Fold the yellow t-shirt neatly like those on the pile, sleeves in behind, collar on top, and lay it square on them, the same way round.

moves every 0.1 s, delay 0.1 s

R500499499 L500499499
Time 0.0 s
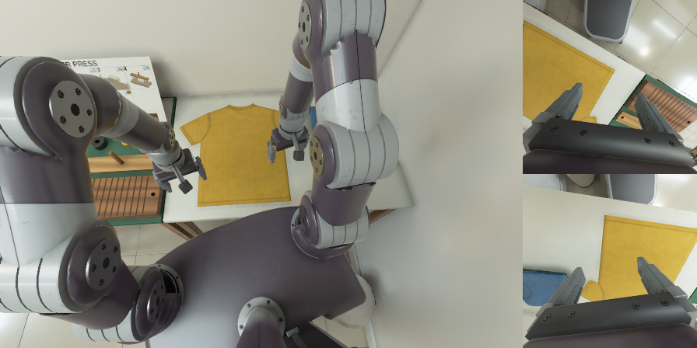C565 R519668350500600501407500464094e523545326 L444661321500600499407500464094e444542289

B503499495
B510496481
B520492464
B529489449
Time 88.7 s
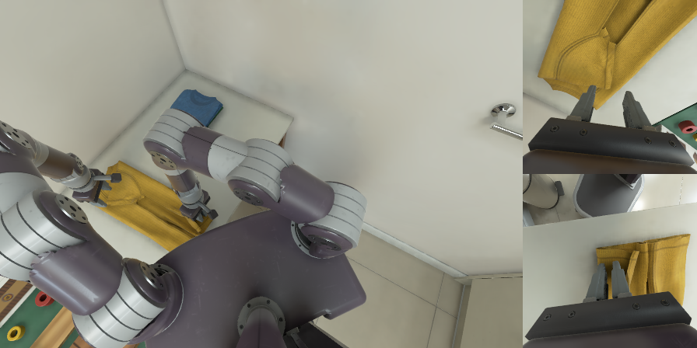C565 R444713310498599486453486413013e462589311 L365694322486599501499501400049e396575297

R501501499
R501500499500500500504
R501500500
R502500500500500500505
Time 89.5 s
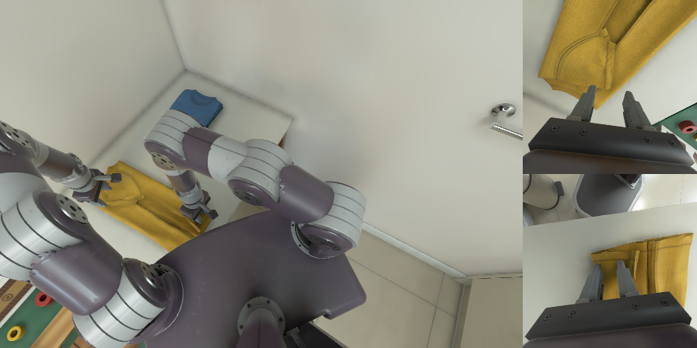C565 R444713310498599486453486413032e461590311 L365694322486599501499501400049e396575297

R502501500
R502501500500500500505
R502501500501500500500
R503502500502500499505
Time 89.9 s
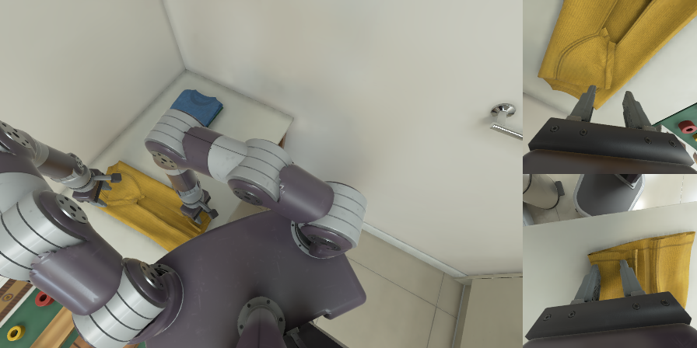C565 R444713311498599486453487413036e461590312 L365694322486599501499501400049e396575298

R503501500
R502501500501500499505
R502501501
R502501501501500500505
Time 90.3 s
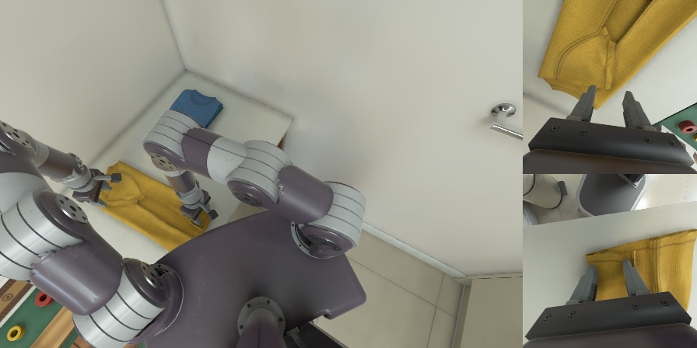C565 R444713311500599488453489413046e461589311 L365694322486599501499501400049e396575298

hold
R502501500501500499506
R502501499
R501501497501500500505
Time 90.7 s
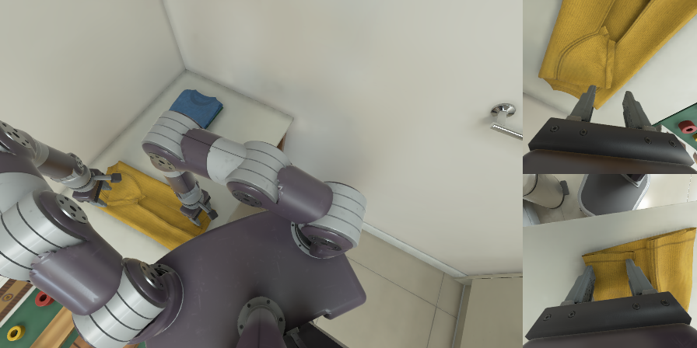C565 R444713311500599490453491412056e461589310 L365694322486599501499501400049e396575298

R500501496
R500501496500500499505
R500501497500500499500
R500501497
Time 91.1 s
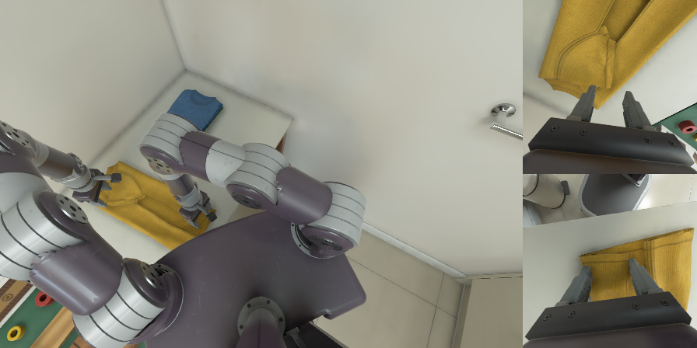C565 R444713310501600491452493412066e460589309 L365694322486599501499501400049e396575298

hold
hold
hold
R501498499 L501499499500499500500
R501494499500500500497 L501499499500497499500
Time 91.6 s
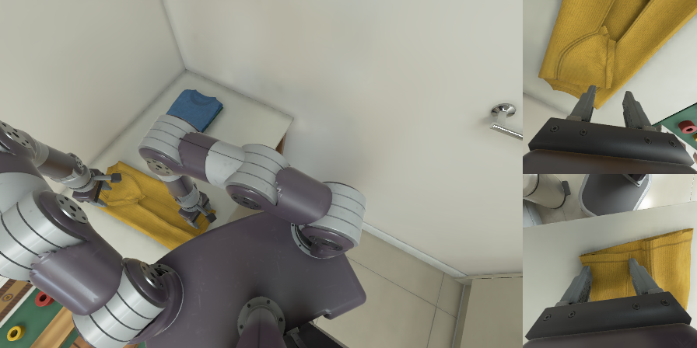C565 R444713310501600491452493412066e460589308 L365694322486599501500500400049e396575297

R501491499500500500496 L500499499501495499500
R500489499 L500499499502494500500
R500488500 L500499498502492499500
R500487500 L500499498502491499497
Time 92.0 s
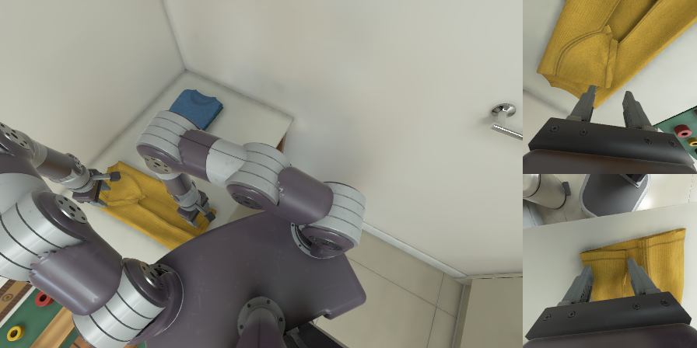C565 R443709310501600491453493412062e460585308 L365694322488599501509502400049e395575297

R500486501500502500500 L500499498502491499500
R499487502500504500496 L500499498502490499500
R497487505501509500500 L499499498503489499500
R495488508501514500496 L499499498503489499500
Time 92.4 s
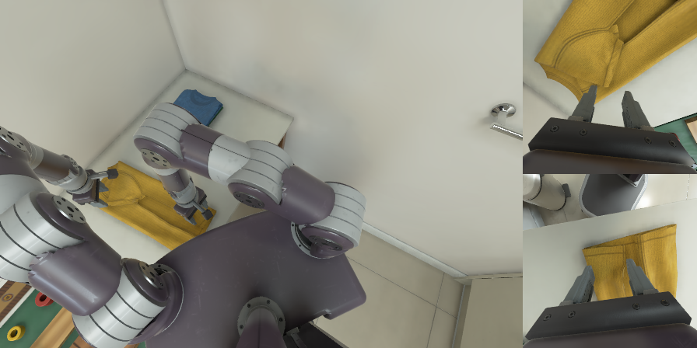C565 R442703311501600492446493416058e462580308 L364694321489599503524505403046e394575296

R493488513502516500500 L499499498503488499500
R491488518502517500495 L499499498503487498496
R489489521502518500500 L499499498503487498500
R488490523502518500495 L499499498503487499496
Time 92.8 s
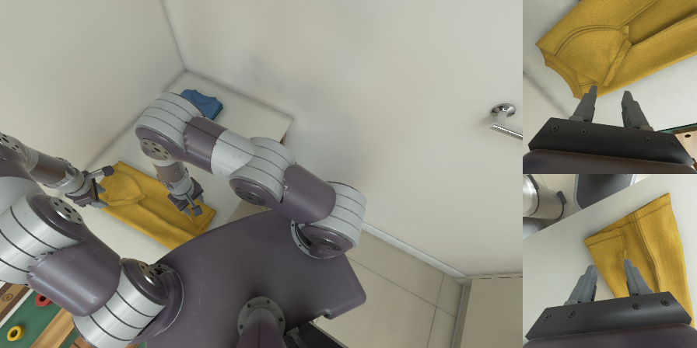C565 R438699318499600494427495432049e464578311 L363694321491599505542508410042e393575294

R487492523502518500500 L499499498503487499500
R486493522502518500500 L498499498503487498500
R486495520501519500500 L498499498503487498500
R485495519501519500496 L498499498503487499500
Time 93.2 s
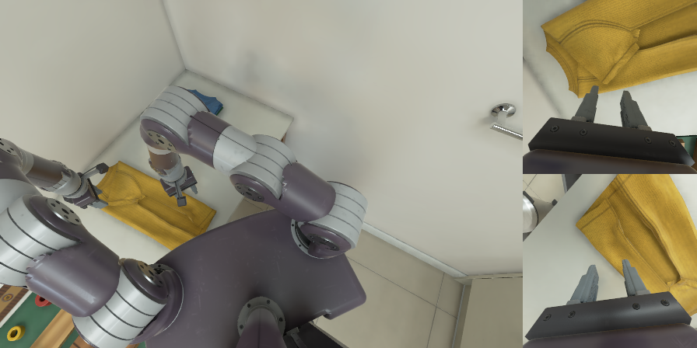C565 R432696328498600496411497455044e465579314 L362694320492599508559511420041e391576293

R486496518501519500500 L499499498503487499500
R485496517501518500500 L499498498503487498496
R485497516501518500500 L499498498503487498500
R485497516500517500497 L499499498503488499497
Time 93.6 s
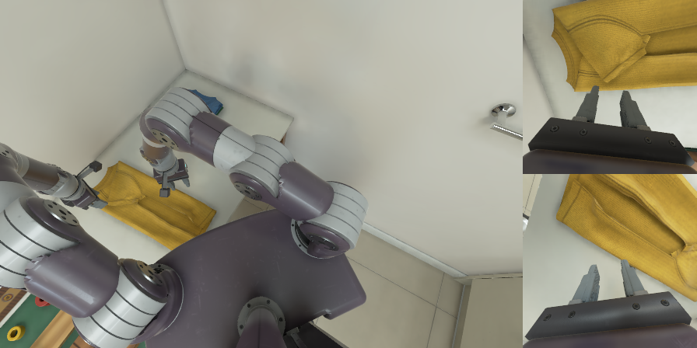C565 R425694336498600498402498481040e464583317 L361694319493599510574512434037e390575292

R486497516500516500500 L499499498502489499500
R486498515501515500500 L499499498502490499500
R487498513501514501500 L500499498502491499500
R487498511501513501497 L500499498502491499500
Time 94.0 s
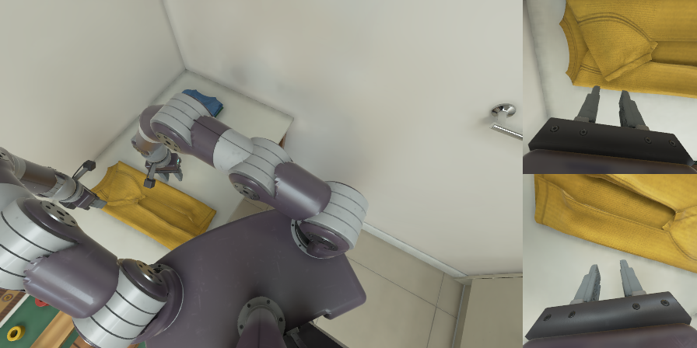C565 R419694343498600498400498504037e464588319 L360694319493599512584513447036e390575290

R489498510500512500500 L500499498502492499497
R491499509500510500500 L500499498502493499500
R492499507501507501500 L500499499501495500500
R494499505501505501500 L500499499501496500500
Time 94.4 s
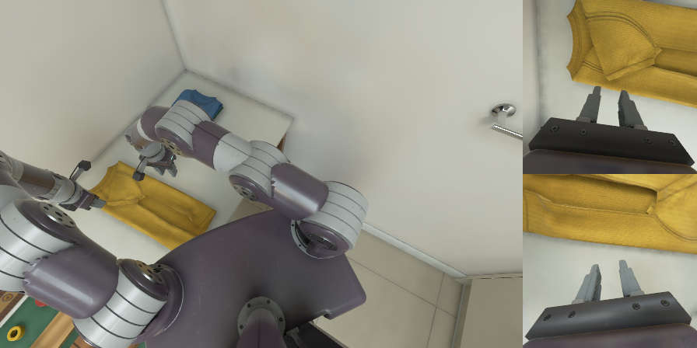C565 R414693347498600499402498519034e463594320 L359694318493599514589513456033e389575290

R498499502500503500500
hold
R501499500
hold
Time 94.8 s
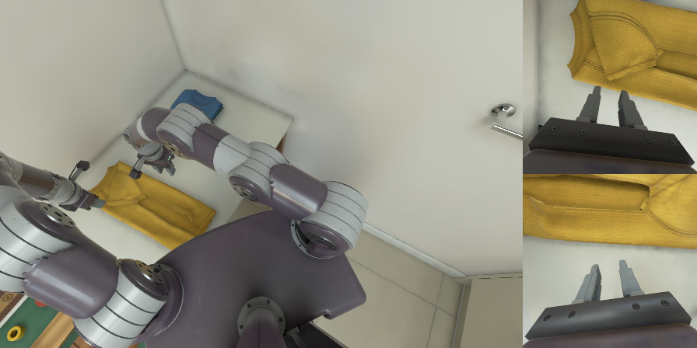C565 R413693348498600499402498522034e463595320 L359695318493599514590513458033e389575290

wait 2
R502499499 L502499500
R503499500500501501500 L503499501 B500500502
R504499501 L503499502500501500500 B501500504
R504499501500501500500 L503498503 B501499505
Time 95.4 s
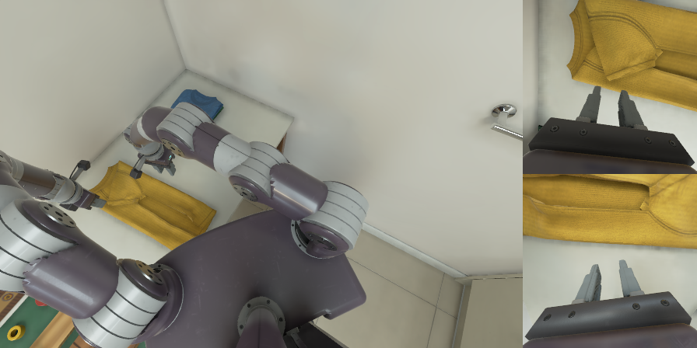C565 R414693348497600499403497523034e464595320 L360695319493599514589513457033e390576290

R505499501 L504499504500501500500 B501499506
R507499502500502500500 L505499504500502500500 B502499507
R508499502 L505498505500502500500 B502499509
R508499502500502500500 L506499507500502500500 B502499510
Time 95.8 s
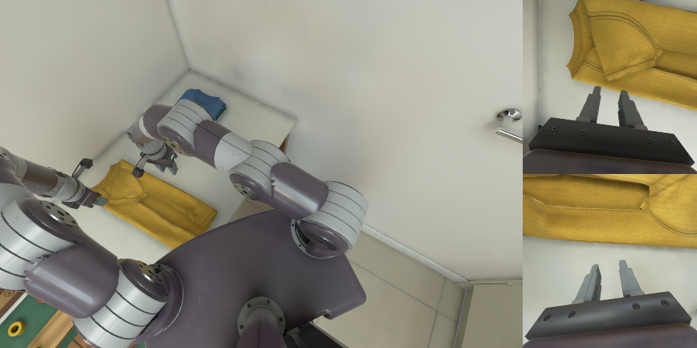C565 R416693349497600499403498525034e464593321 L361694321493599514589513455033e390576291

R509499502500503500500 L507499508500502500500 B502499511
R509499503500503500500 L507498508500502500500 B503498512
R510499504500502500500 L507498509500503500500 B503498514
R511499504501503500500 L508499510500503501500 B503498515
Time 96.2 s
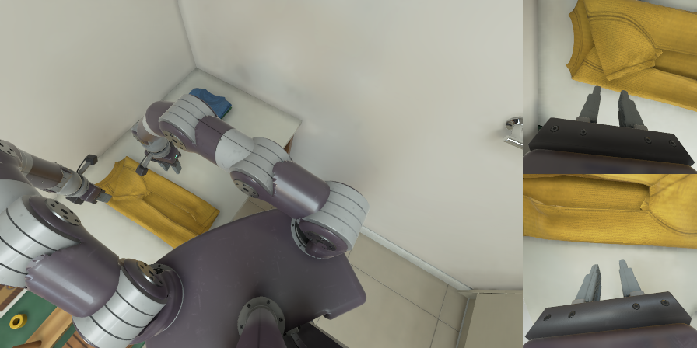C565 R419694351497600499404498528034e466591323 L364695325494599514587512452033e392576294

R512499503500503500500 L509499510501503501500 B504498516
R513498503500503500500 L510499510501504500500 B504498517
R514499504500504500500 L510498511500504500500 B504498518
R514499504500504500500 L511499512500504500500 B504498519
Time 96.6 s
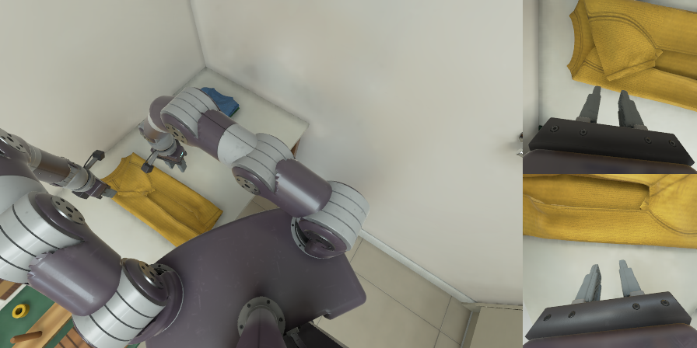C565 R424694352497600499406498533034e467588324 L367695329494599515584513448033e395576296

R514498504500504500500 L512499512500504500500 B504498520
R516499504500504500500 L512499512500504500500 B504497521
R516499504500504500500 L513498512500504500500 B505497522
R517499504500504500500 L514498513500504500500 B505497522
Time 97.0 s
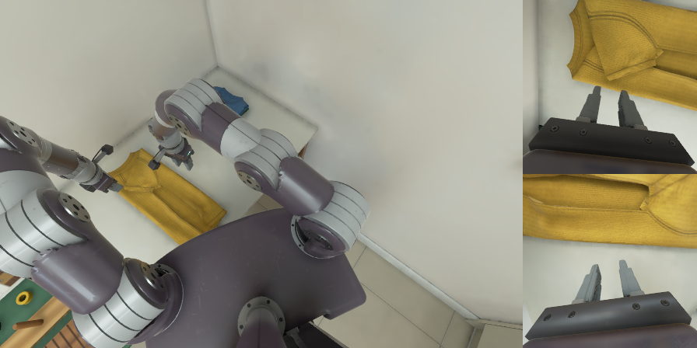C565 R430694354497600499408498539034e470585326 L372694335495599515581513443033e398576300

R517499504500505500500 L514499514500505500500 B505498523
R518499503500505500500 L514499513501505500500 B505498523
R518499502500505500500 L515499513501505500500 B505497524
R518499502500505500500 L516499513500505500500 B505497524
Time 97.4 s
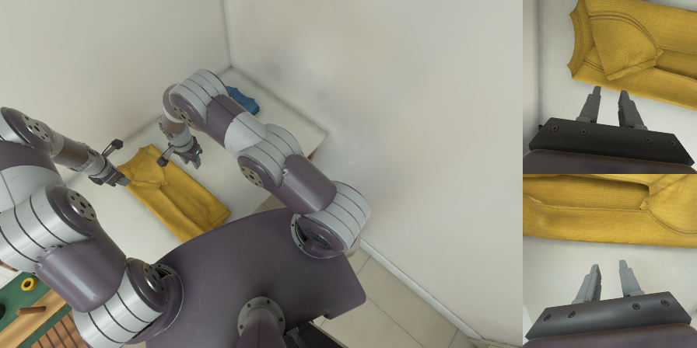C565 R438694356497600499411497546034e474582328 L379695341496599516576513436033e402577304

R519499503500505499500 L517498513500505500500 B505497525
R519499503500505499500 L517498513500505500500 B505497525
R518499502500505500500 L516499512500505500500 B506497525
R518498502501505500500 L516499512500505500500 B506497525
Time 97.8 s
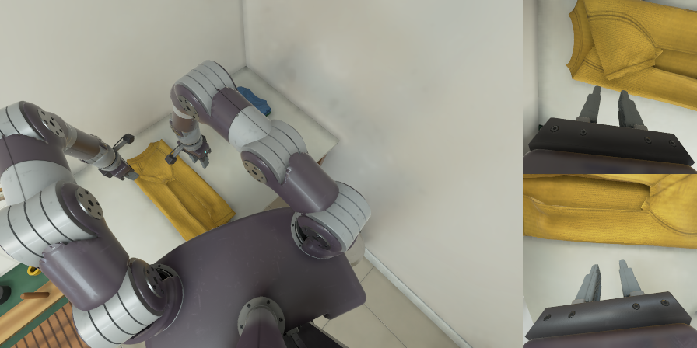C565 R445693357497600500415498552034e476579331 L384694346497599516571513431033e405577306

R519499501500505500500 L517499513500505499500 B505497525
R519499501500505500500 L518499512501505499500 B505497525
R519499500500504500500 L518498511501505500500 B505497524
R518499500500504500500 L518498510500505500500 B506497524
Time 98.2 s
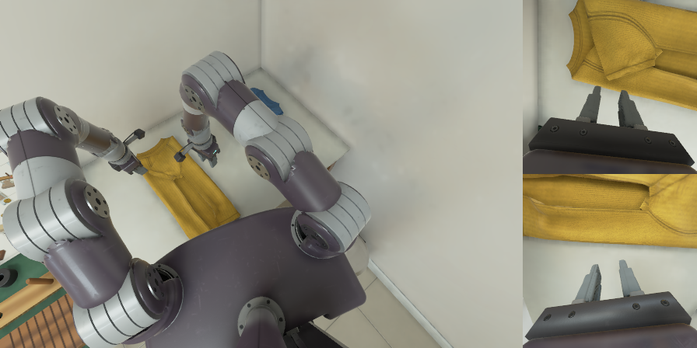C565 R453693358497600500419497559034e480576332 L392694352499599516565513425033e410578310

R519499500500505500500 L518499510500505500500 B505497524
R519499500500505499500 L517500511500504500500 B505497524
R517499500500505500500 L517499510500504500500 B505497524
R517499499500505500500 L517498508500505500500 B505498523
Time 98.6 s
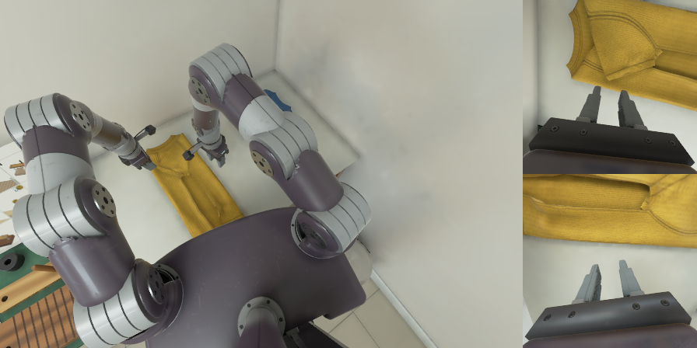C565 R460693358497600500423498564034e483574334 L399695356500599516561513422033e414579312

R517499499500504500500 L516499508501505500500 B505498522
R516499498500504500500 L516499508501504500500 B505497522
R515499498500504500500 L516499507500504500500 B505497521
R515499499500504500500 L516499507500504500500 B504498520
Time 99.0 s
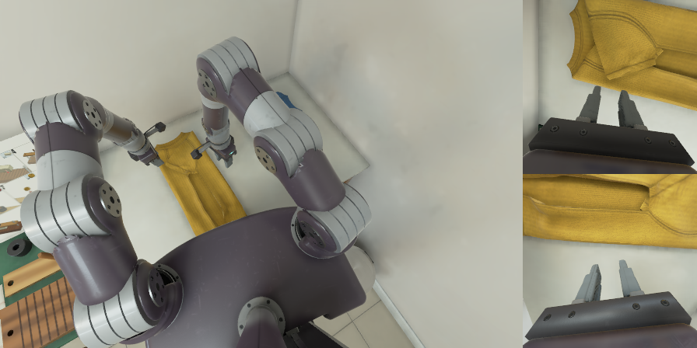C565 R467693357497600500427497569034e486572336 L405694359501599516556513418033e419579314

R515500498500504499500 L515499506500504500500 B504498519
R514499497500504499500 L514499505500504500500 B504498519
R513499497500503500500 L513498505500503500500 B504498517
R512499498500503500500 L513499505500503500500 B503498516
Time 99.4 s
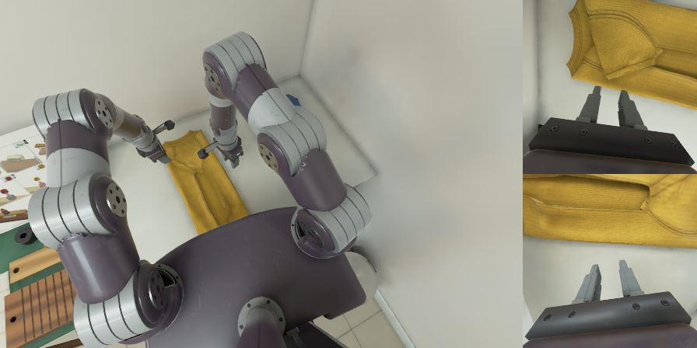C565 R472693357497600501431498573034e489571337 L411694362501599516551513415033e422579315

R511499498500503500500 L512499505500503500500 B503498515
R510499497500503500500 L511499504501503500500 B503498514
R510499497500503500500 L510499503501503500500 B503498513
R509499498 L509499502500502499500 B503499512
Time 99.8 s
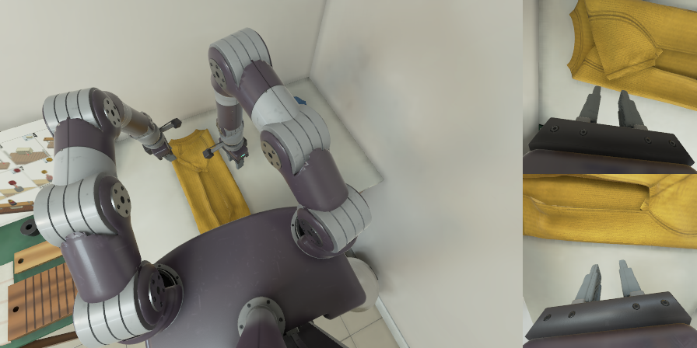C565 R477693356497600500435498576034e491570338 L416694364502599516547513413033e425580316

R507499498501502500500 L508499502500502499500 B502499511
R506499498 L507499501500502500500 B502499509
R506499498500502500500 L507499500 B502499507
R505500498 L506499501500501500500 B501499506
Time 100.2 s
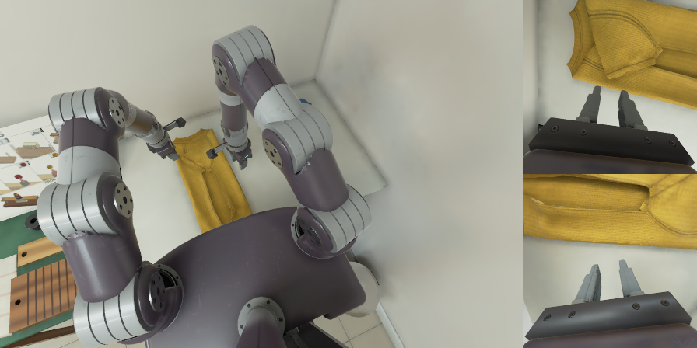C565 R479693355497600501437497577034e492569338 L419694365503599516545513412033e427580317

R504500499 L504500501 B501499505
R503499498 L503499500 B501500504
R502499499
R501499499500501500500 L501499499500501500500
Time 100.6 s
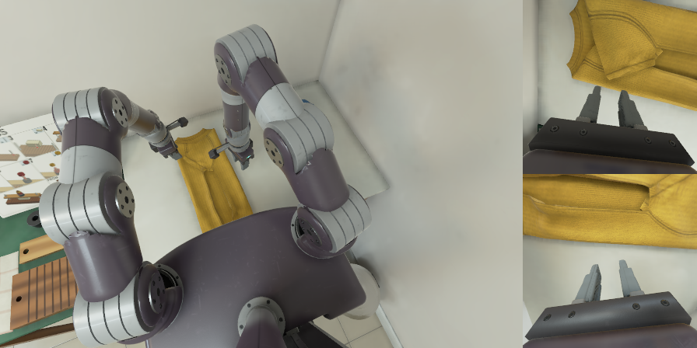C565 R480693355497600501437497578034e493569338 L420694366503599516544513411033e427580317

hold
hold
hold
hold
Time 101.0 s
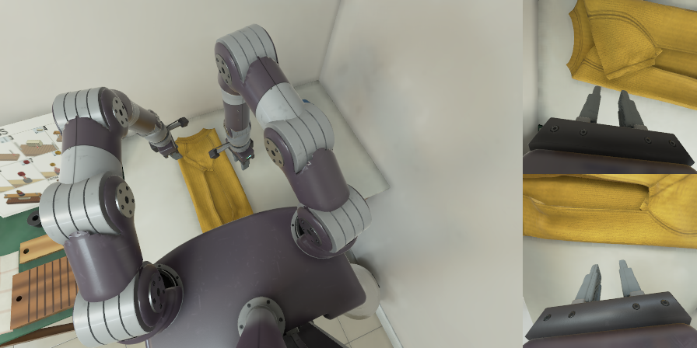C565 R481693355497600501438498578034e493569338 L420694366503599516544513411033e427580317

R499499502500502500500 L499499500500498500500
R497499506500505501500 L498499501500496499500
R496500509500507502500 L497499502501495499500
R495500510500508502500 L496499504501493499500
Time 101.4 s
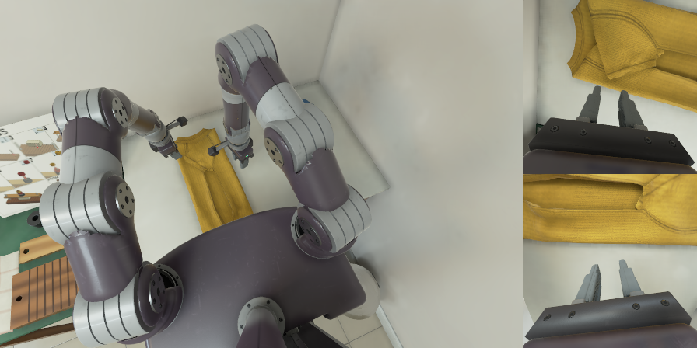C565 R479693358496600501443497582034e493570339 L419694366503599516548512413033e427581317

R494500513501510502500 L495500505501492498500
R493500515501511502500 L495500505501491498500
R491500517501513503500 L495501505501489498500
R491501517500514503500 L495501506502488498500
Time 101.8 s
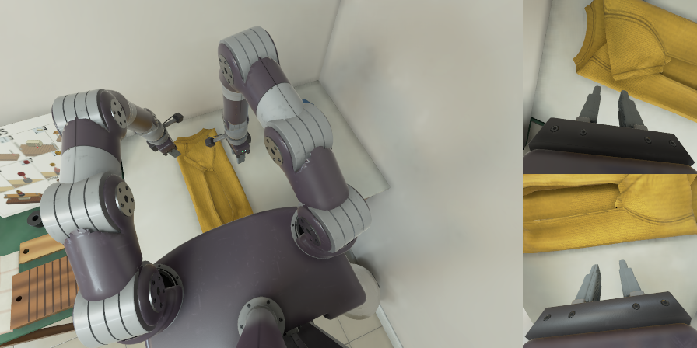C565 R476694364493600503457495590034e494572341 L417695369504598518560512421033e425582318

R489501519501515503500 L495501506502488497500
R488501519501516503500 L495502507501488497500
R487501520501516504500 L495502507501487497500
R487503521501517504500 L495502507502486497500
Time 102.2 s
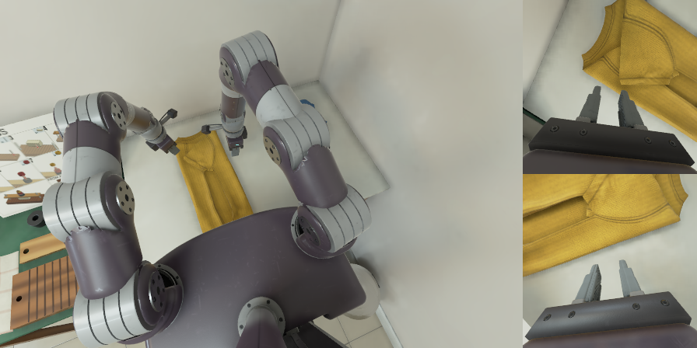C565 R471695373489599505480493598034e494576343 L415696372505598520574510434033e424585318

R486503521501517504500 L496503508502486497500
R486503521501518504500 L496504508502486497500
R486503521501518504500 L497504508502486497500
R486503521501517503500 L497503508501486497500
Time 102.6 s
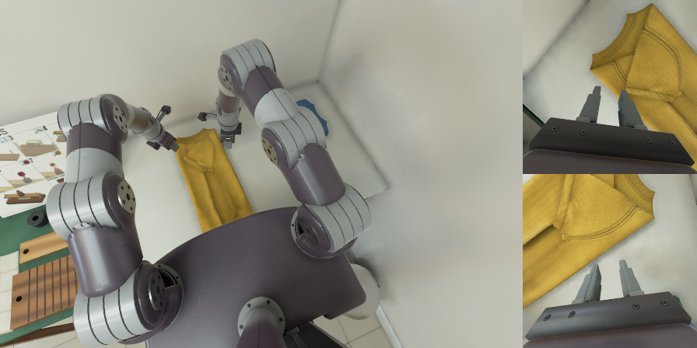C565 R464697384485598510510492599034e493581345 L413698376504597524588507454033e423588319

R485503521500517503500 L498504508501488498500
R484504519500516504500 L499505508501489498500
R484506518500515504500 L500506507500489498500
R484506517500515504500 L500506507500490498500
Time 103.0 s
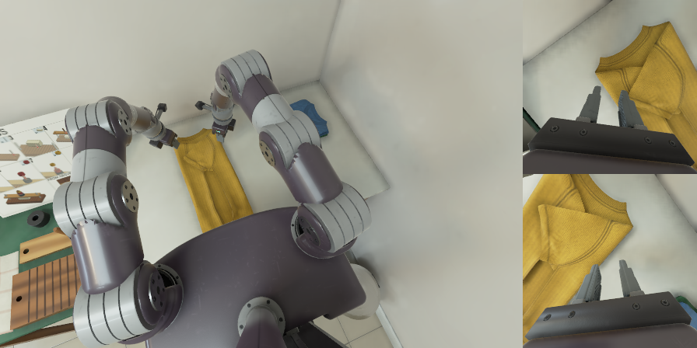C565 R458699391483598512531494595034e491589346 L412701380503597524595505468033e423593320

R483506515499514504500 L501506507501490498500
R483507513499513504500 L501506507501491498500
R485507512500512503500 L502506507501492498500
R486506511500511503500 L502506505500492499500
